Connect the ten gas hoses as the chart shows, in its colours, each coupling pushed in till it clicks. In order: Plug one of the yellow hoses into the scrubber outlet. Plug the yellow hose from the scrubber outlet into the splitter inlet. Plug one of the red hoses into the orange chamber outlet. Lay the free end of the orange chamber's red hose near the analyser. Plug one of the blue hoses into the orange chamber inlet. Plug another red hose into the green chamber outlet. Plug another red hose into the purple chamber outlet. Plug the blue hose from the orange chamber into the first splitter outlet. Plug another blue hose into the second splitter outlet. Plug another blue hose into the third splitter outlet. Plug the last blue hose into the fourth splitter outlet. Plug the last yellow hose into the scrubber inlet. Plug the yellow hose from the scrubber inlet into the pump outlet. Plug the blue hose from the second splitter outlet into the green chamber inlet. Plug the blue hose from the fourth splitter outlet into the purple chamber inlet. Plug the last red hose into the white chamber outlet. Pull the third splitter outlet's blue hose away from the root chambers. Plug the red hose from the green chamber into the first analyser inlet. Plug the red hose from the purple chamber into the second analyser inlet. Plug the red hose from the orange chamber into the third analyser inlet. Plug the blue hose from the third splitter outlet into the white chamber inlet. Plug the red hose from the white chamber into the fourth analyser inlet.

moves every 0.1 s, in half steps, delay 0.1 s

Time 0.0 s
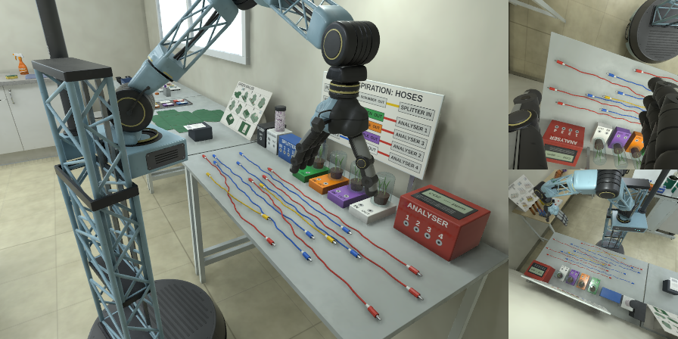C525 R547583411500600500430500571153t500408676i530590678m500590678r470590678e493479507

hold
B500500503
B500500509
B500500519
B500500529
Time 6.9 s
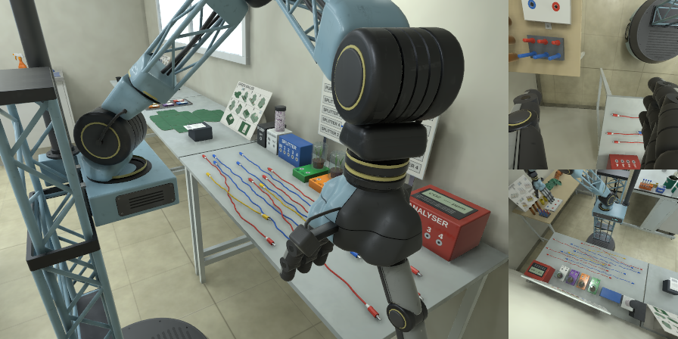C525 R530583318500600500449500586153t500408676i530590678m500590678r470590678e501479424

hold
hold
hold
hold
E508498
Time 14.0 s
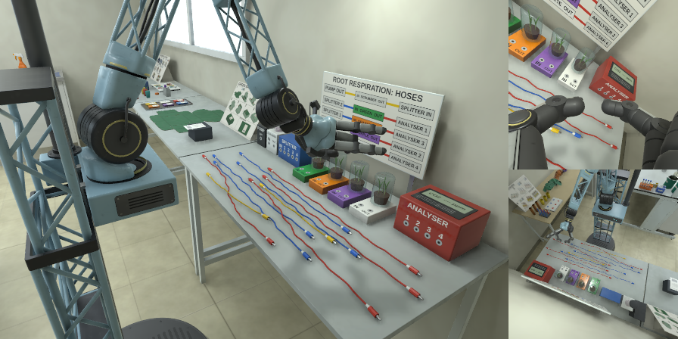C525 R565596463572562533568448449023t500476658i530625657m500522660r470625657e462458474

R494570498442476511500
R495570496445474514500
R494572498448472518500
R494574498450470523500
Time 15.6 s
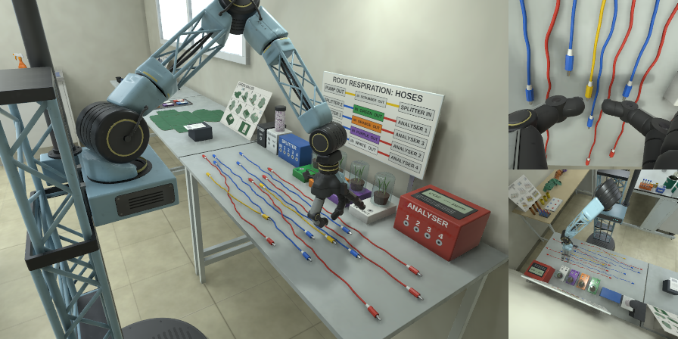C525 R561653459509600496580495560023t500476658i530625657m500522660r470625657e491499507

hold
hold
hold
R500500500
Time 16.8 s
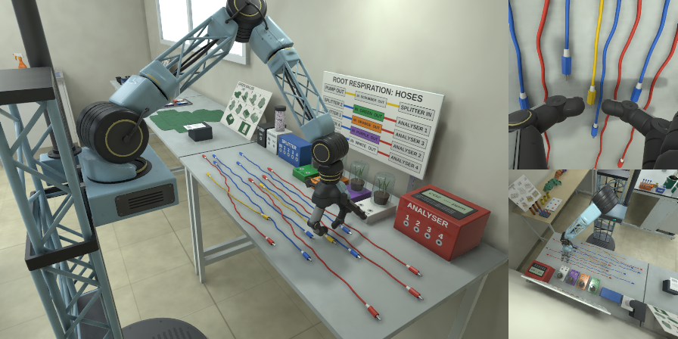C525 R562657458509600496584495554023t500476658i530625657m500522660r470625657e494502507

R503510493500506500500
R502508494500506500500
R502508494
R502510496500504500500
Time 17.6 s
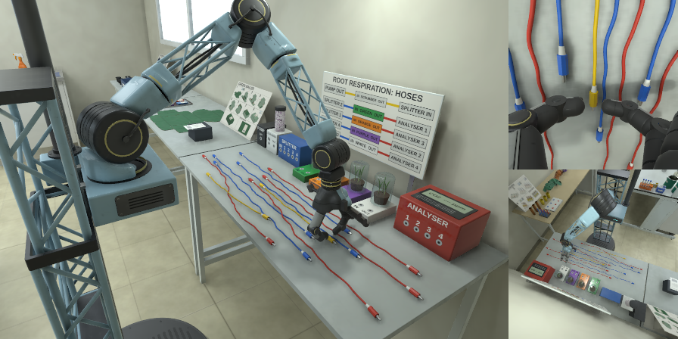C525 R563662456508600495587495549023t500476658i530625657m500522660r470625657e497506507

R500506500
R501506498
R500506500
R500506500
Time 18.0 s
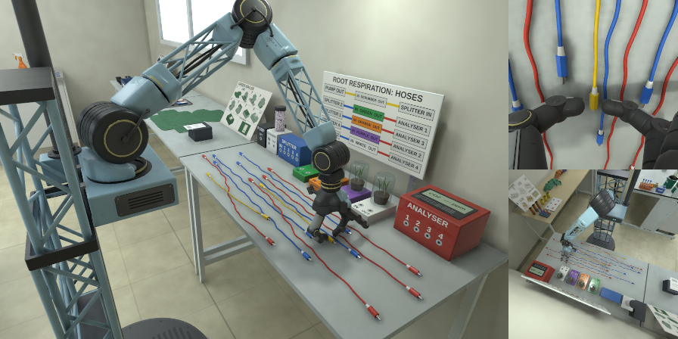C525 R563663456508600495587495549023t500476658i530625657m500522660r470625657e498506506

R500506500
R500506500
R500506500
R500506500
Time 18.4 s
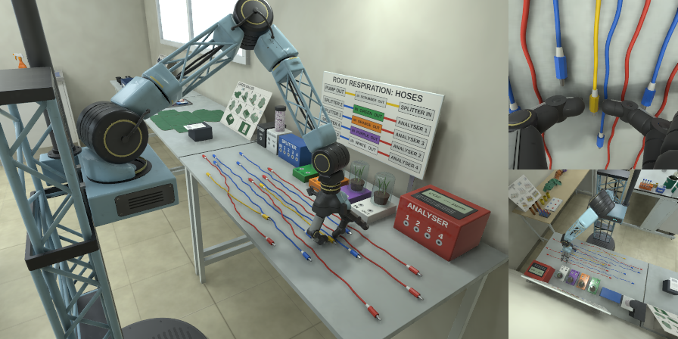C525 R563665456508600495587495549023t500476658i530625657m500522660r470625657e499507506

R500506500
R500506500
R500498500m500500501
hold
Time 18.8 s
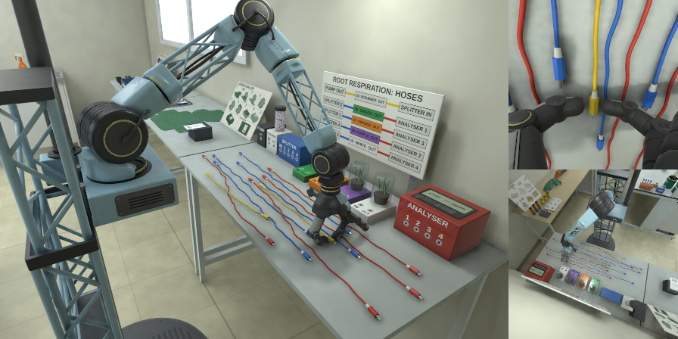C525 R563665456509600495587495549022t500476658i530625657m500521659r470625657e499507506

hold
hold
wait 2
R496498498
R493494497499498497500
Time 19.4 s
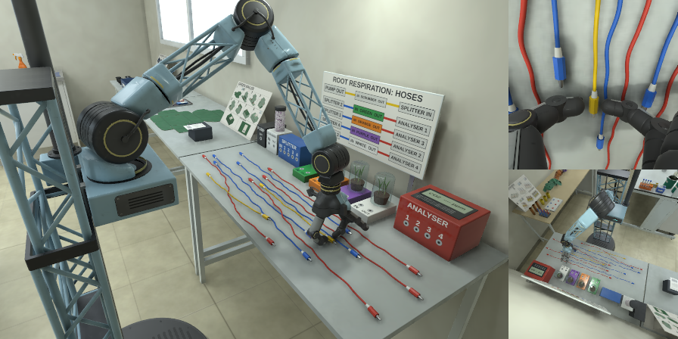C525 R562665456508600495587495549022t500476658i530625657m500521660r470625657e499507506

R486494492
R480496492
R478500500
R482500512
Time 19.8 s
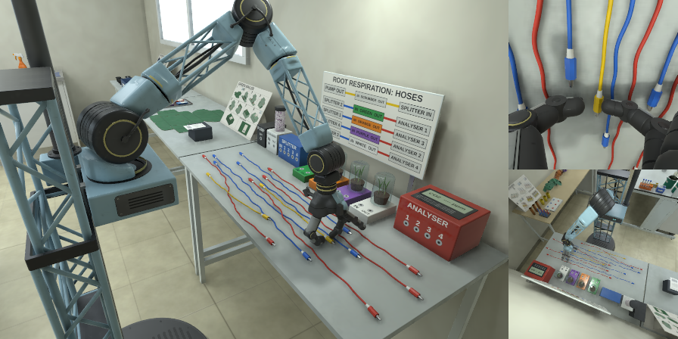C525 R559664455510599495587494550023t500476658i530625657m500521660r470625657e498504505

R485500522
R487500521
R492500514
hold
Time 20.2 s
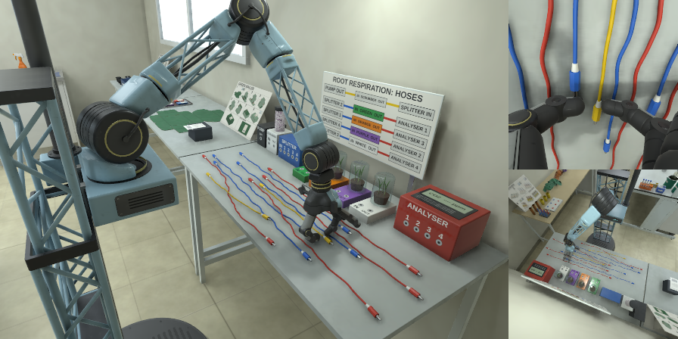C525 R556664458510599495587494550022t500476658i530625657m500521660r470625657e495504507

hold
hold
R500502500
R500504500
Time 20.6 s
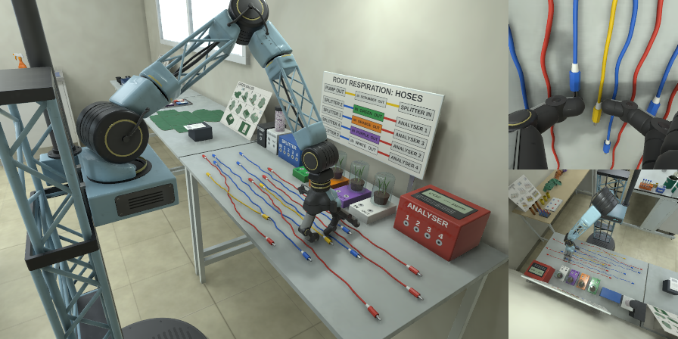C525 R556664459510599495587494550022t500476658i530625657m500521660r470625657e495504507

R500506500t500501501
R500508500
R500508500
R500508500
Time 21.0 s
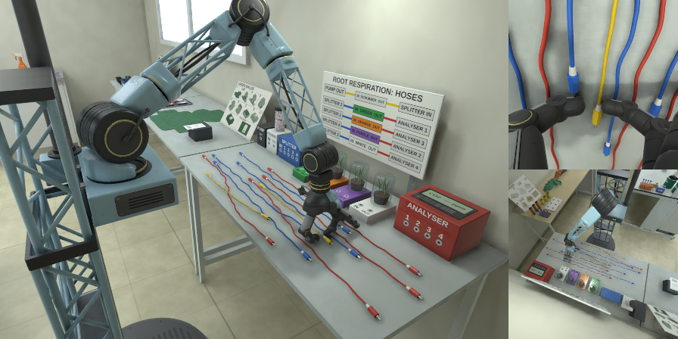C525 R556665459509599495587494550021t500477658i530625657m500521660r470625657e496505507

R500500500t500499501
Rt500499501
hold
R500500500
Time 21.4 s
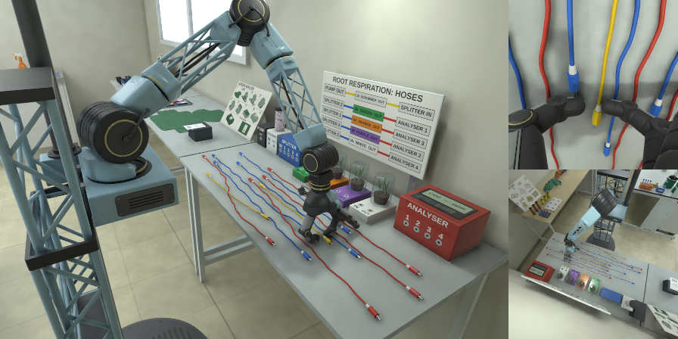C525 R556665459509599495587494550021t500477658i530625657m500521660r470625657e496505507

Rt500499500
hold
Rt500499500
R503500499t500499500
R507500499t500501500m500499500
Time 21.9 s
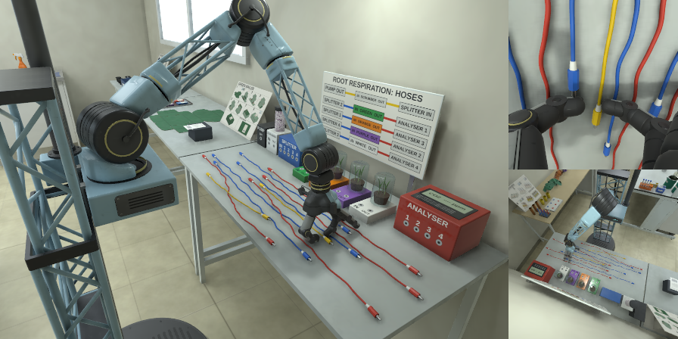C525 R556665459510599495587494550022t500476658i530625657m500521660r470625657e496505507

Rt500505500m500495500
hold
Rm500495500
Rt500504500m500495500
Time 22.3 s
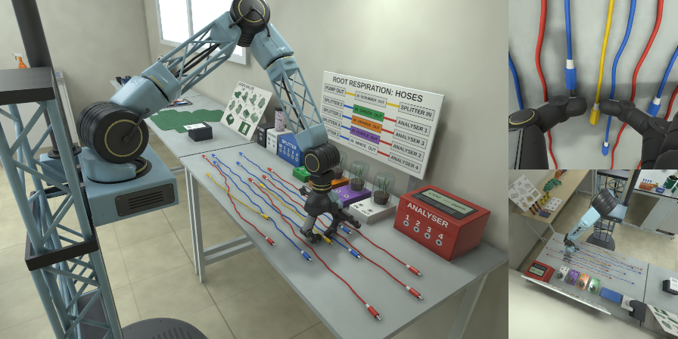C525 R557665459510599495587494550014t500480658i530625657m500517660r470625657e496505507

Rm500495500
Rt500504500m500495500
Rt500504500m500495500
Rt500504500m500495500
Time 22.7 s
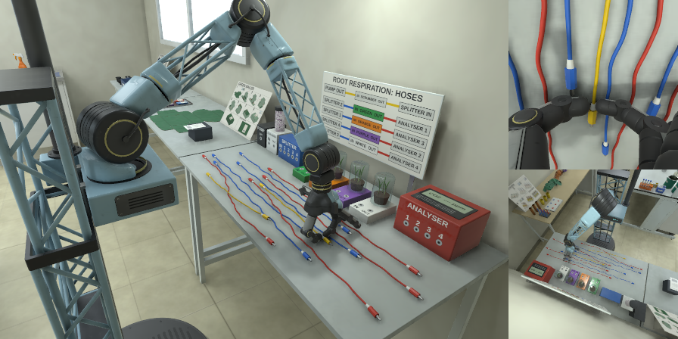C525 R557665459510599495587494550005t500484658i530625657m500512660r470625657e496505507

Rt500504500m500495500
Rt500500499m500499499
R500498500t500503498i500497502m500494497r500497502
R500494500i500495504r500495505
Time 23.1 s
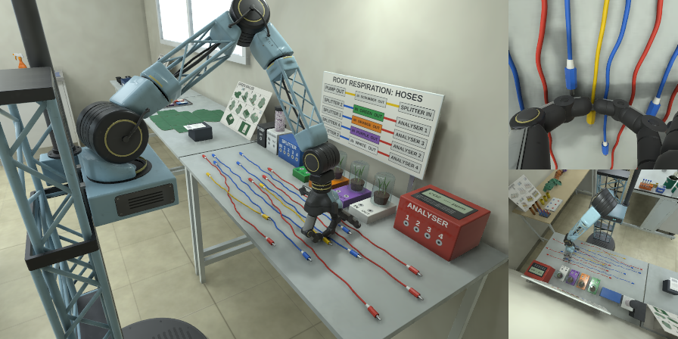C525 R557665459510599495587494550001t500486658i530624657m500510660r470624657e496505507

R500488500i500494505r500494505
R500482500t500504498i500495504m500494497r500494505
R500472500i500495504r500495504
R500464500t500505497i500494504m500493496r500495504
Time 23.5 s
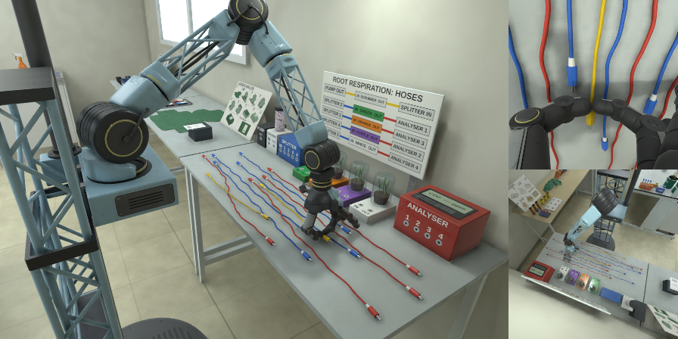C525 R557661458510599495587494550000t500486658i530618663m500509660r470617663e494502508

R500472500i500494504m500492496r500495504
hold
Rt500506497i500496503m500491495r500497502
Ri500496503m500490494
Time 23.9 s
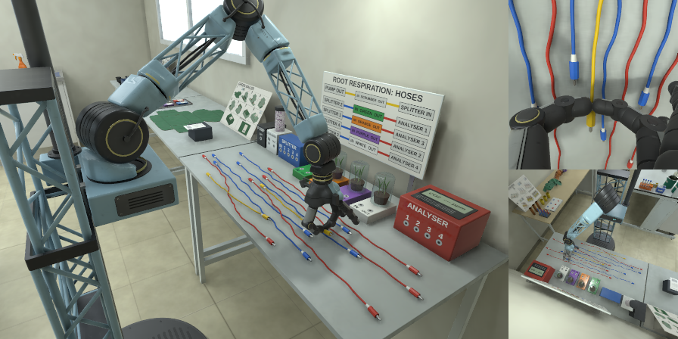C525 R557658458510599495587494550000t500486658i530612667m500509660r470613667e492500508

R499496502
R492472514t500507496i500496503m500488493r500497502
R484442530
R475412546t500508495i500496502m500487492r500496503
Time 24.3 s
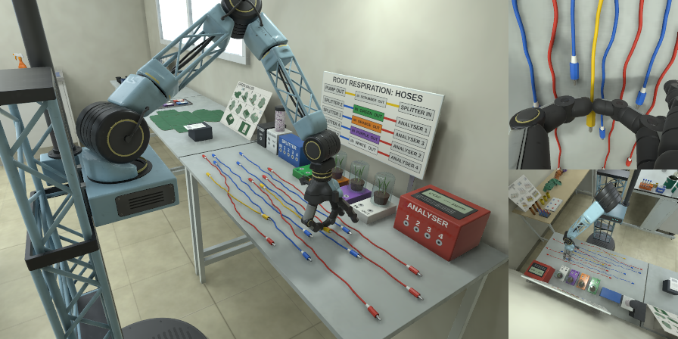C525 R556652461510599495586494550000t500487658i530607670m500509660r470610669e486496510

R470398553
R470390557t500509494i500496502m500485491r500497502e398440523
R469390556e396444518
R469390556t500510494i500496502m500484490e395450514
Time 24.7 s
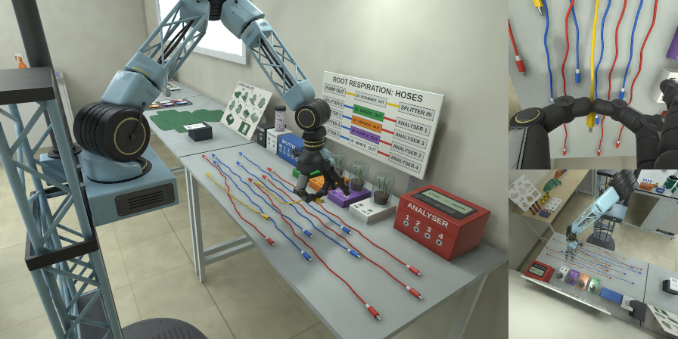C525 R549629473510599495586493550000t500487658i530603672m500508660r470606671e465483515

R469390556e395454509
R470388557t500511493i500496502m500483489r500498501e397458504
R470388557e401462499
R470388557t500512493i500496502m500481488r500497502e405466496
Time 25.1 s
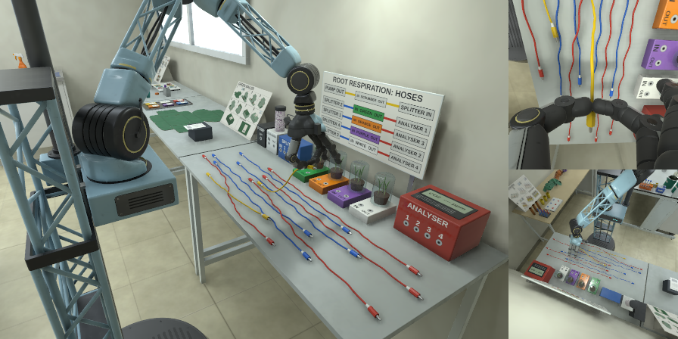C525 R543606485510599495586493550000t500487658i530599674m500508660r470604672e443473515

R470388559i500496502r500496502e411470492
R468390558e416474488
R470390557e422478486
R471390555t500512492r500497501e425500509
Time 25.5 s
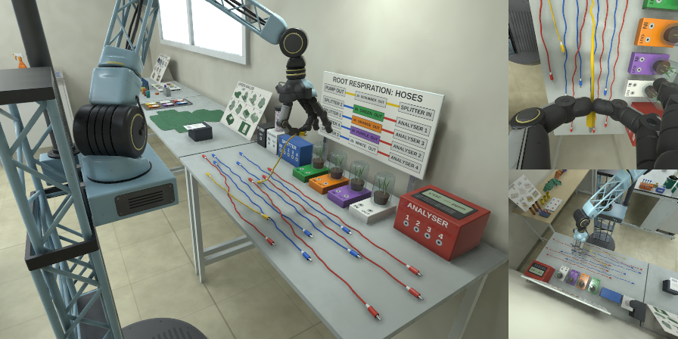C525 R536582497510599495587493550000t500487658i530596676m500508661r470600674e424467512

R470388557e426532545
R469388561i500499501r500497501e433534544
R468390563r500496501e445514514
R465398566500498504500e454496492
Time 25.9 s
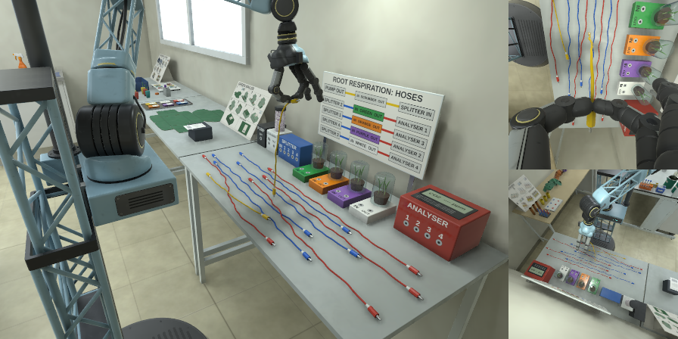C525 R530559510511599495586493550000t500487658i530595676m500508661r470596676e408471517

R457412573504494506500e460492488
R449440589514480508500e464496492
R443464598523462512500e476482473
R440484601523452513500e482472458
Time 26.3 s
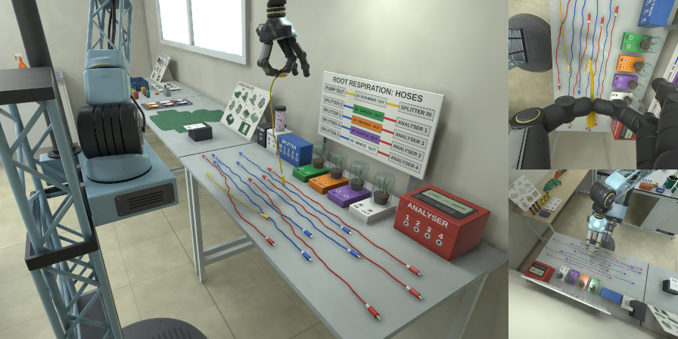C525 R519545528506600505579492561000t500487658i530595677m500508661r470594676e400469514

R436496604516452509500e483472461
R433502611511452505500e479482472
R430502614508452501500e480490481
R434502609508454501500e482494486
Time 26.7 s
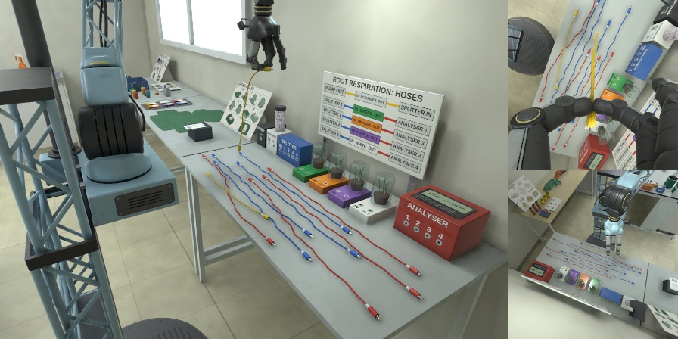C525 R505545550499599513553489584000t500487658i530595677m500508661r470594676e395465508

R434502609507454499500e485498494
R433502611507454499500e486502498
R432502610506456496500e488506504
R432502609508456497500
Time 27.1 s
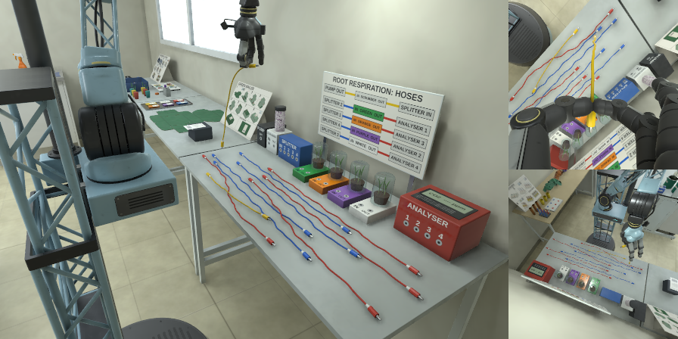C525 R491545573496599516523485596000t500487658i530595677m500508661r470594676e392466508

R432502610508456497500
R433502611508456497500
R433502611509456495500
R432502609510458496500
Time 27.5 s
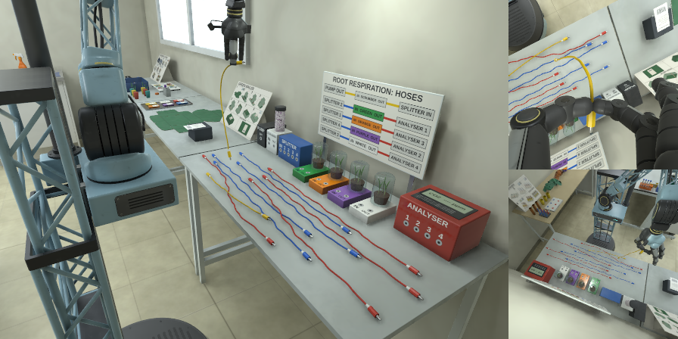C525 R477546597493598518490481598000t500487658i530595677m500508661r470594676e391469512

R432502609510458496500
R435504607510458496500
R438504604510460497500
R442504595512464498500
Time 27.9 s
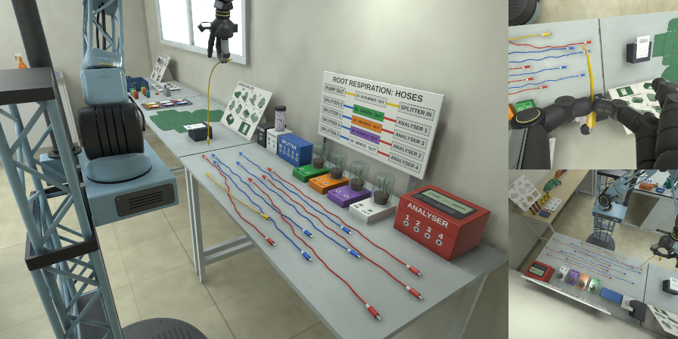C525 R463546619490597521461477589000t500487658i530595677m500508661r470594676e391475519

R450504587512468498500
R453504580509478499500
R457506573504490500500
R462508567
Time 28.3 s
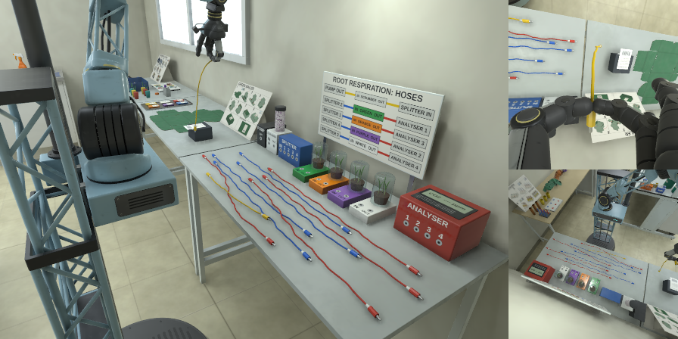C525 R452547637488596524446473580000t500487658i530595677m500508661r470594676e392482527

R466508562
R470508557
R471510555e517522522
R470516553e520522521
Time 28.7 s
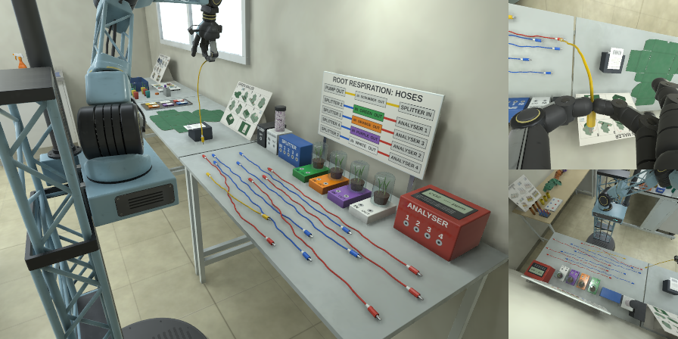C525 R445550650488596524446474580000t500487658i530595677m500508661r470594676e395489533

R479520547
R486536540
R496546531
R506552517
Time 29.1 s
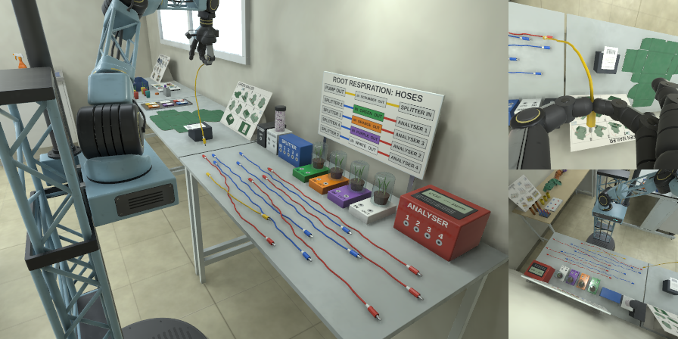C525 R442557658488596524446473580000t500487658i530595677m500508661r470594676e397496539

R512552507
R520560499
R528566494
R540570482
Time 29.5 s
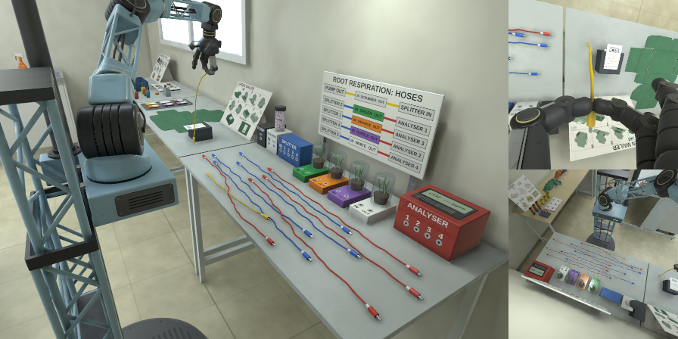C525 R446570659487596524446473580000t500487658i530595677m500508661r470594676e397499541

R549568470
R554570462
R559570461
R560572459
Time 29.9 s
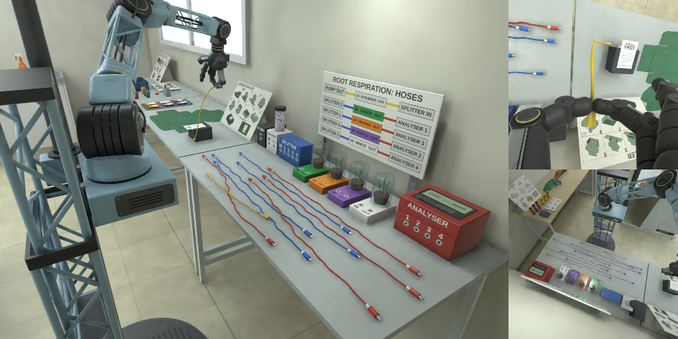C525 R457585652487596525447472580000t500487658i530595677m500508661r470594676e399500542

R558572459
R558570459
R560570459
R560572459
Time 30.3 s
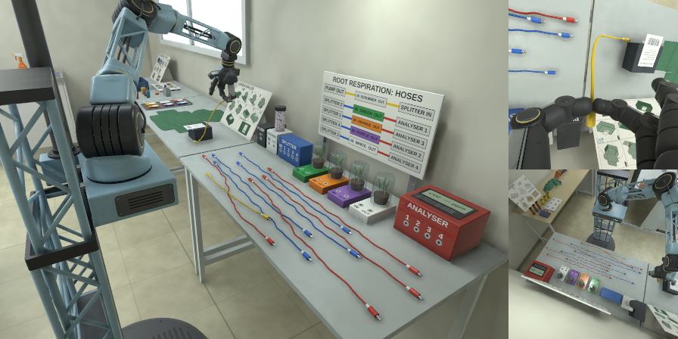C525 R469600644487596525447472580000t500487658i530595677m500508661r470594676e403502544

R558572459
R558570459
R558570459
R558570459
